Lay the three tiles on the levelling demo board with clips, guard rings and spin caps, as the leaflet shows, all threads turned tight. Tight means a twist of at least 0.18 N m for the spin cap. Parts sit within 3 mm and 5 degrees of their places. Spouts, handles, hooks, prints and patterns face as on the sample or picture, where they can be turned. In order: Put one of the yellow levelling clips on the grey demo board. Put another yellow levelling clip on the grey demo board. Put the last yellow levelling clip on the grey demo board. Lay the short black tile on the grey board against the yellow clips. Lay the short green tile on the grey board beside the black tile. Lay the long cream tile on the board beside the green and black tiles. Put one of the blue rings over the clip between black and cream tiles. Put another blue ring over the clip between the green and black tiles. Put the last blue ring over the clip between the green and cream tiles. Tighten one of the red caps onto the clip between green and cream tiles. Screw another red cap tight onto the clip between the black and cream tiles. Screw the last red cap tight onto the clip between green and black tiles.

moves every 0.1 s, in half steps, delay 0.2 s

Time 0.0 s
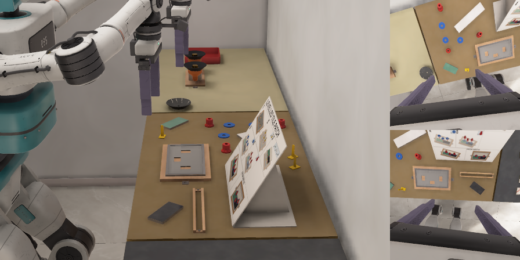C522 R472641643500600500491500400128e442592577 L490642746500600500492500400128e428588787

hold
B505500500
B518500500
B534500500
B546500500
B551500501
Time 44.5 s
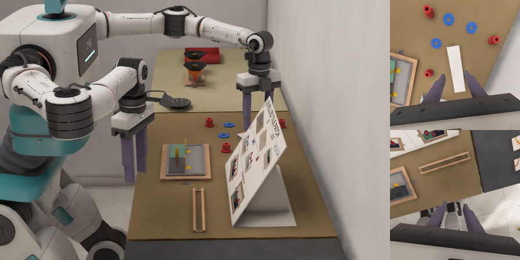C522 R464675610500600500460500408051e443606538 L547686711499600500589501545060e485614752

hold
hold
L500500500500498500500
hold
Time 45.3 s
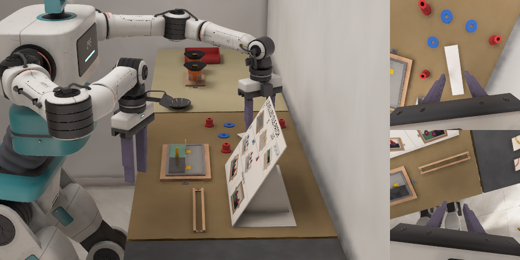C522 R464675610500600500460500408051e443606538 L549691711500600500589500546060e485615751

L500530500
L500526500
L500520500
L500514500
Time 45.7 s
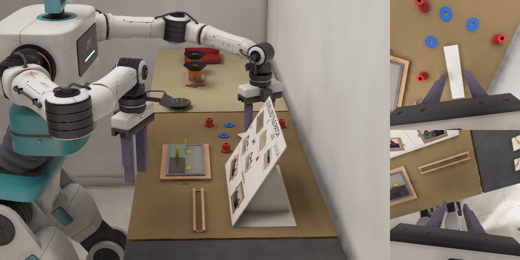C522 R464675610500600500460500408051e443606538 L549695712500600500589500546060e485618750

L500510500
L500506500
hold
hold
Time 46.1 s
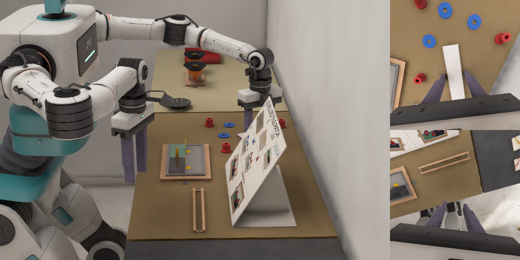C522 R464675610500600500460500408051e443606538 L549699712500600500589500546060e485619750

L500500500500498500479
hold
L500500500500500500500
hold
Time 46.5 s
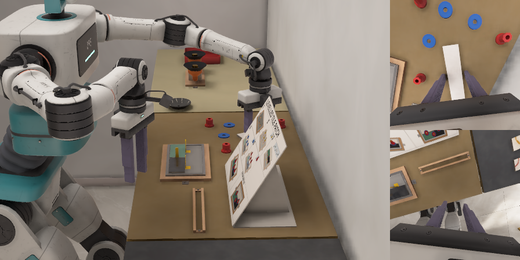C522 R464675610500600500460500408051e443606538 L548700712500600500588500547060e485620750

hold
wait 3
L500490500500500500490
L500476500
L496452499
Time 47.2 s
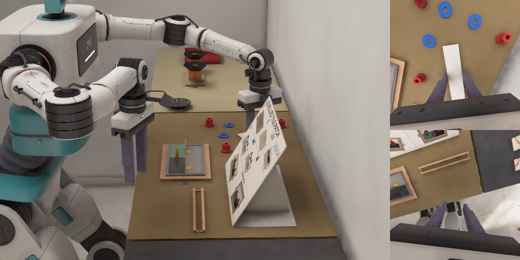C522 R464675610500600500460500408051e443606538 L548700712500600500588500547045e485620750

L484434496500502500500
L452438490500504500500
L420452484500506500500
L402474481500508500500
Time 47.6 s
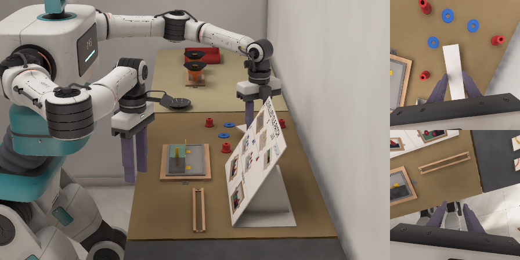C522 R464675610500600500460500408051e443606538 L547691711500600500589500546045e485615753

L394490475499510502500
L394498465499514504500e481492531
L401498452499520502500
L413496436501528503500
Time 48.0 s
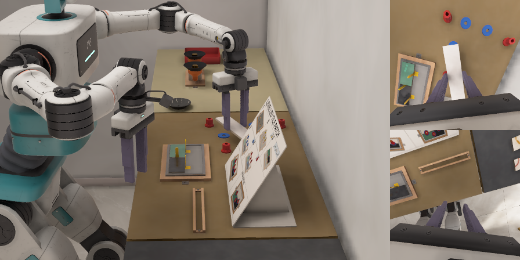C522 R464675610500600500460500408051e443606538 L527684707501600500591499541045e479612765

L426496421501534503500
L442494417499536502500
L455496424499532502500
L468500445499524502500
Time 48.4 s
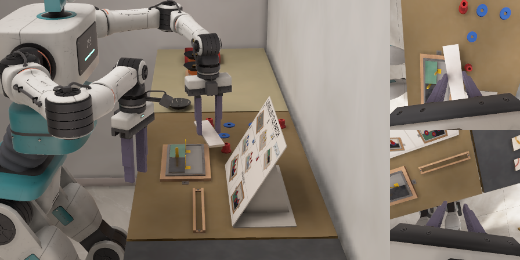C522 R464675610500600500460500409051e443606538 L510684696500600501597500525045e480611763

L478504463498516499500
L490508481498508499500
L498508493
L501504498
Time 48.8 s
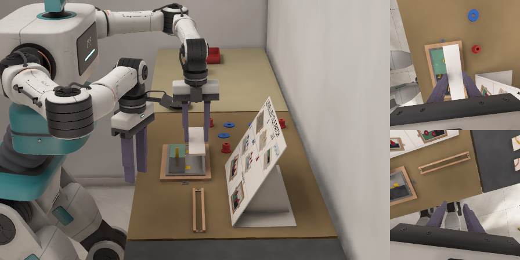C522 R464675610500600500460500408051e443606538 L501683682500600501600500504045e484612754

hold
hold
hold
hold
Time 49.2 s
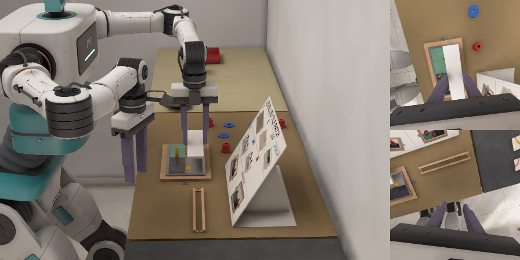C522 R464675610500600500460500408051e443606538 L500685680500600500600500502045e484613754

L499502502500500506500
L497508501499500513500
L496520500500500511500
L496532500
L497532501
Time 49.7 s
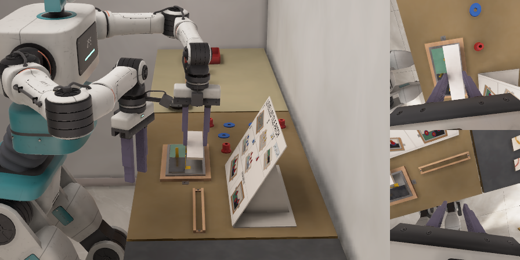C522 R464675610500600500460500408051e443606538 L500686681494600500600506502045e484614753

L496526500
L498518499
L498512499
L500508500
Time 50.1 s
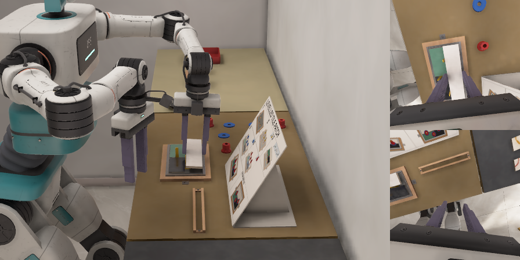C522 R464675610500600500460500408051e443606538 L499693681494600500600506502045e484617753

L500506500
L500506500
L500506500
L500504500
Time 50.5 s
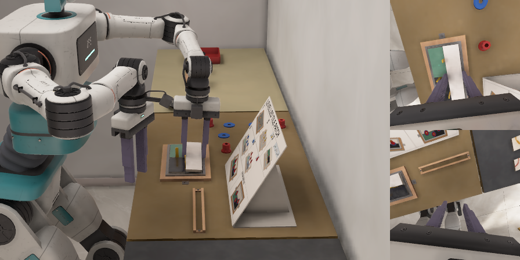C522 R464675610500600500460500408051e443606538 L499695681494600500600506502045e484618753

hold
hold
L500500500499498502510
L500500500499498502506
L500500500500500500500
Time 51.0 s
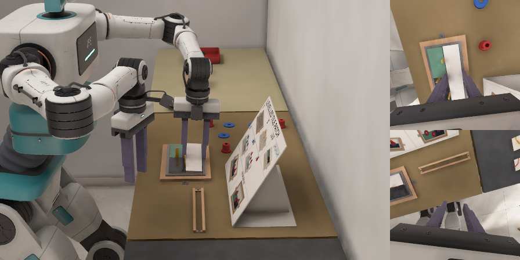C522 R464675610500600500460500408051e443606538 L499696681493600500600507502045e484619753

hold
hold
hold
hold
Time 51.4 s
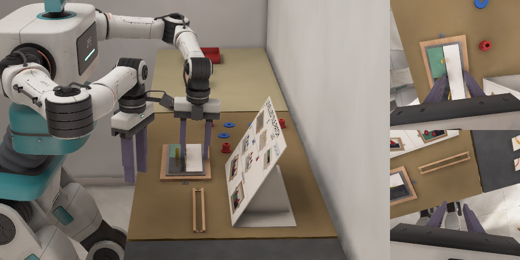C522 R464675610500600500460500408051e443606538 L499696681493600500600507503051e484619753

hold
L500494500
L500482500
L504464506
L512446518
L528452543500502500500
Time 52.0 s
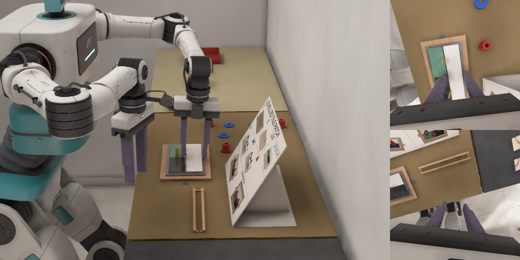C522 R464675610500600500460500408051e443606538 L499694681493600500600507503051e484618753

L551478574501504498500
L564500594501504498500
L568506600501504498500e471490551
L568506600501504496500
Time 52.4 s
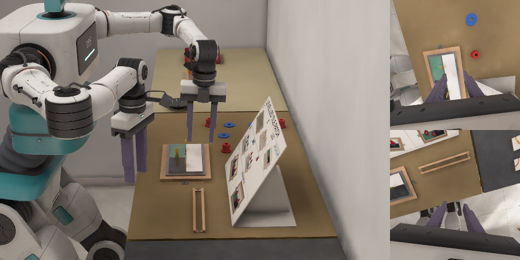C522 R464675610500600500460500408051e443606538 L504686687494600500600506502051e481614760

L568504600501504496500
R500500500 L568506600501506496500
L568506600
L568506600500504496500
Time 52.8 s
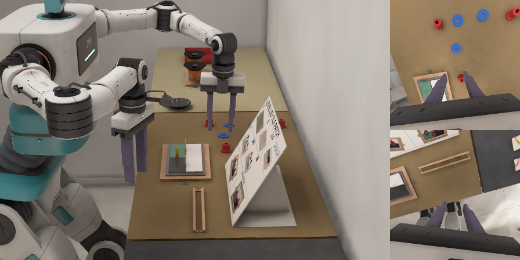C522 R464675610500600500460500408051e443606538 L519687709496600500600504498051e476612769

L569506598500506496500
L565506596
L564504589501504496500
L554506575501504496500
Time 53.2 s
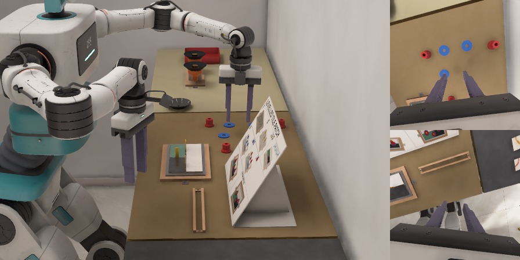C522 R464675610500600500460500408051e443606538 L536688734498600500600502494051e473613773

L539510554
L524512531501502496500
L510512513
L504510501
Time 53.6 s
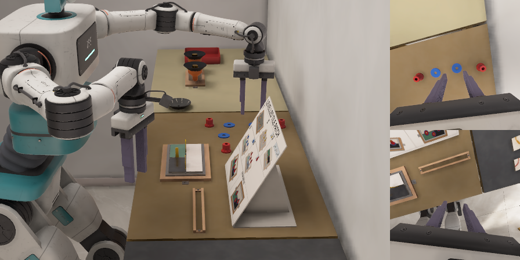C522 R464675610500600500460500408051e443606538 L547690751499600500600501492051e475614770

hold
L501500498
hold
hold
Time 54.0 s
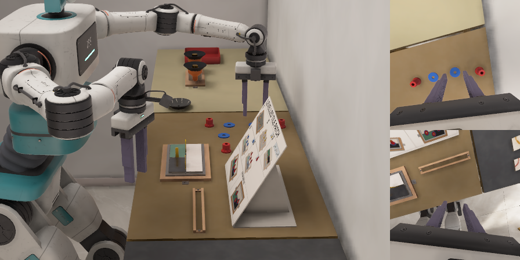C522 R464675610500600500460500408051e443606538 L548692752500600500600500492051e476615769

hold
L500508500
L500516500
L500526500
L500530500
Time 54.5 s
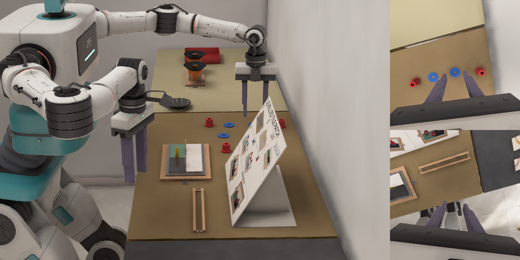C522 R464675610500600500460500408051e443606538 L548692752500600500600500492051e476615769

L500528500
L500520500
L500516500
L500512500
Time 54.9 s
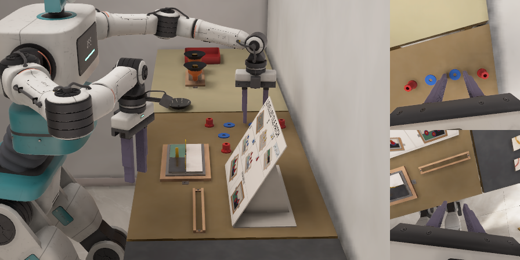C522 R464676610500600500460500408051e443606538 L548698752500600500600500492051e476618768

L500506500
hold
L500500500499500502480
hold
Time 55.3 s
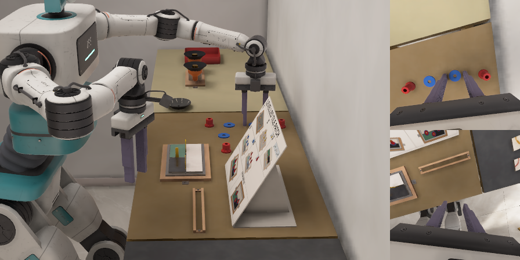C522 R464675610500600500460500408051e443606538 L548701752500600500600500492051e476619768

L501500498500500500500
hold
L500500500
hold
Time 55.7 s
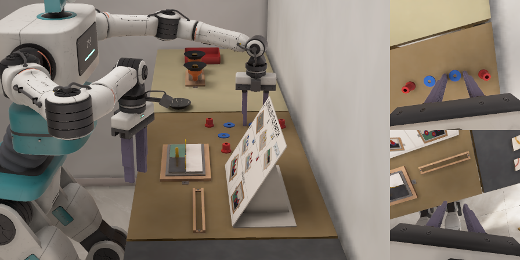C522 R464675610500600500460500408051e443606538 L548701752500600500600500492041e476619767

hold
L500500500500500500493
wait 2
L500488500
L497476497
L485468477
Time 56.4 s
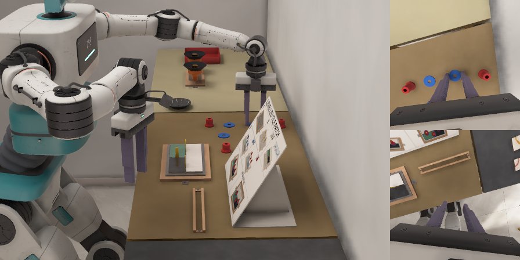C522 R464676610500600500460500408051e443606538 L548700752500600500600500492037e476619767

L471468454500498500500
L455474429
L441482410499496502500e490482515
L435488402499496502500
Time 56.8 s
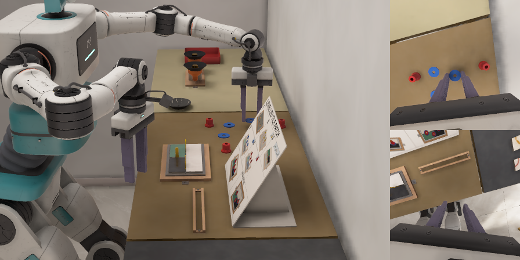C522 R464676610500600500460500408051e443606538 L544694745501600500600499492037e475616770

L436488400
L436488400499496502500
L436488400
L436488400499496502500
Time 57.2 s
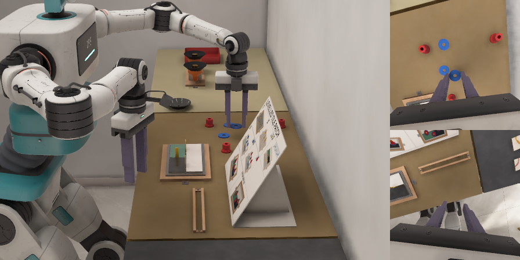C522 R464676610500600500460500408051e443606538 L532691726501600501600500494037e473614772

L436488400
L436488400497496501500
L436488400498496499500
L436488400500496500500
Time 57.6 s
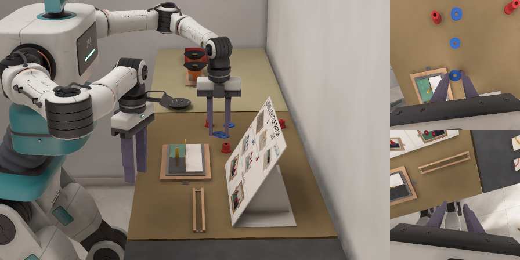C522 R464676610500600500460500408051e443606538 L516688702500600501600500497037e477613767

L438488401
L440488406499496502500e529494432
L446490414e524494432
L457496434e517500446
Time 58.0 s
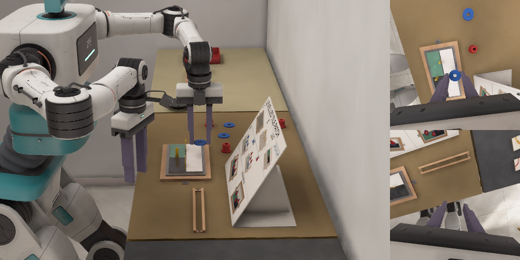C522 R464675610500600500460500408051e443606538 L502685680500600501600500500037e484614754

L471502454e510502463
L485506477498498499500
L495508491
hold
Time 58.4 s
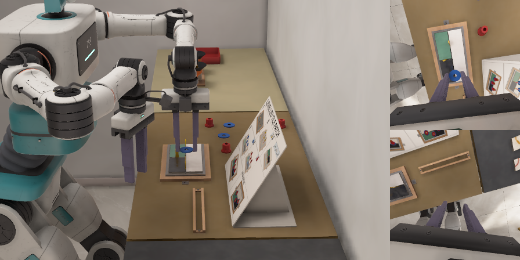C522 R464676610500600500460500408051e443606538 L494685668500600501600500501037e488613742

hold
L502502501
hold
hold
hold
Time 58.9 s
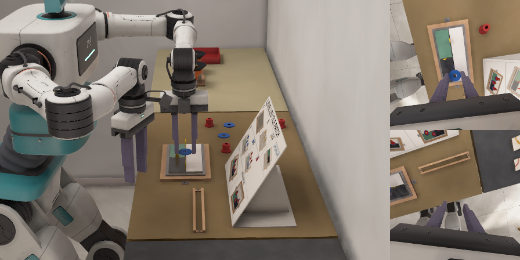C522 R464675610500600500460500408051e443606538 L493686667500600500600500502037e488613741

L499504502499500502500
L499510502
L500512500
L500510500
L498508499
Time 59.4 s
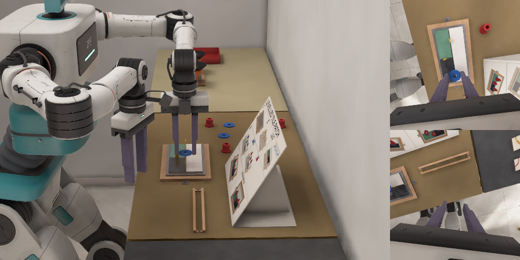C522 R464675610500600500460500408051e443606538 L493687667499600500600501502037e488614742

L500510500
L500518500
L500524500
L500526500
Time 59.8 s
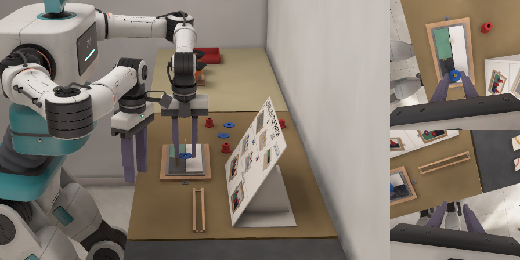C522 R464675610500600500460500408051e443606538 L493689667500600500600500502037e488615741

L500524500
L500518500
L500512500
hold
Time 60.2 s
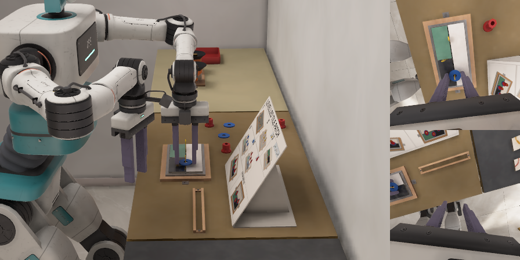C522 R464676610500600500460500408051e443606538 L493694667499600500600501502037e488618741

L500502500
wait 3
L500502500499500502510
L500502500499500502507
L500502500500500500500
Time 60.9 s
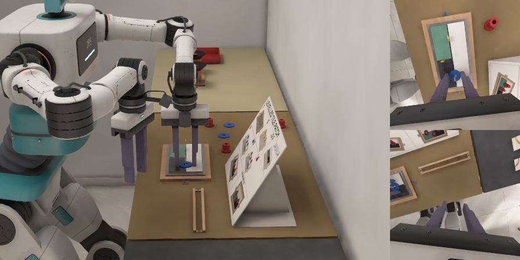C522 R464676610500600500460500408051e443606538 L493696667499600500600501502037e488619741

hold
hold
hold
L502496501
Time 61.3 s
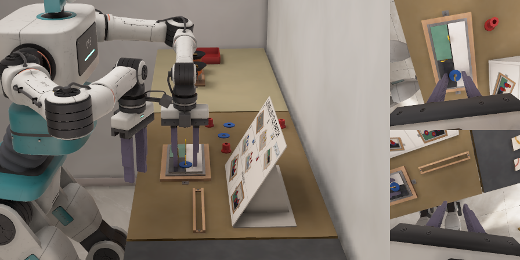C522 R464675610500600500460500408051e443606538 L493696667499600500600501502043e488619741

L502484501
L502462505500500500508
L507440516
L520444542500502500500
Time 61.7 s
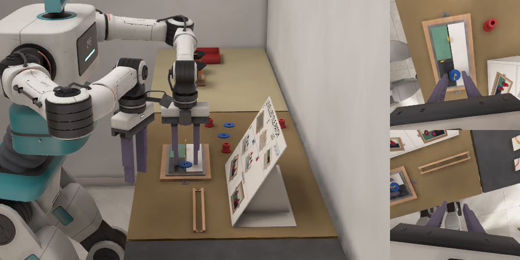C522 R464676610500600500460500408051e443606538 L494693667499600500600501502044e488618741

L534468578500504500500
L546490602500506500500
L549500610500506500500
L549504610502504501500
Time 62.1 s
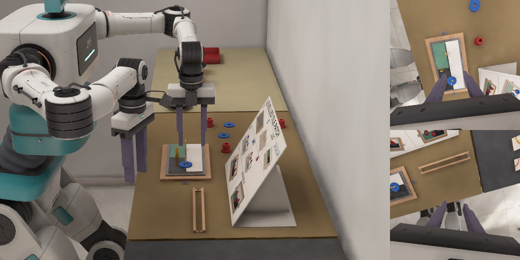C522 R464676610500600500460500408051e443606538 L499684679500600499600500500052e485613751

L549504610502504501500
L549504610502506501500
L549504610501506498500
L549506605501504498500e464492544
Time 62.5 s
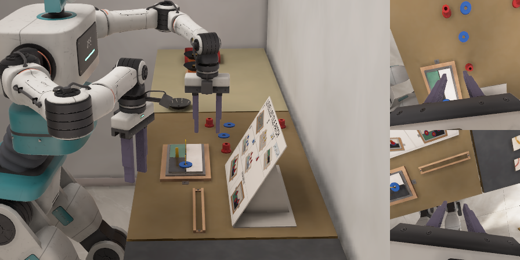C522 R464675610500600500460500408051e442606538 L510684703499600499600501496052e477612768

L547506600503504499500
L536514578503504499500
L520530547
L509532521
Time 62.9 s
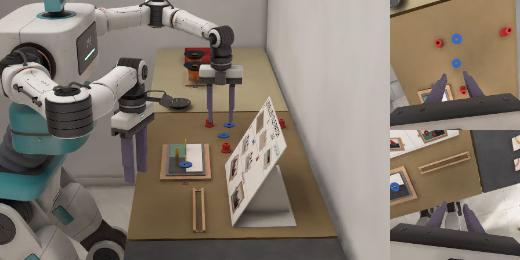C522 R464675610500600500460500408051e443606538 L521686726500600500600500492052e468611778

L504522506
L500512500
hold
hold
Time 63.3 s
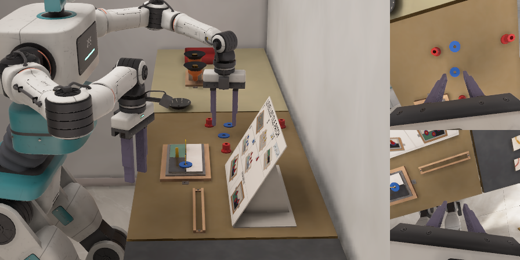C522 R464676610500600500460500408051e443606538 L523691730500600500600500492052e467614780

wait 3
L500506500
L500516500
L500526500
L500530500
